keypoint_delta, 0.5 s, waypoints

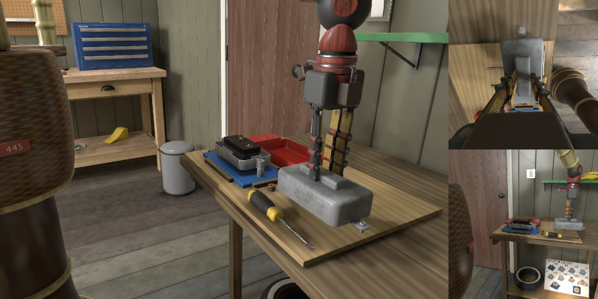R 186 241 558, 0 100 1, -89 0 -45, 31. Base. Camera 377, 0 34 94, 100 0 0

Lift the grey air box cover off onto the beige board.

R499542503492500495509500503 B500500500
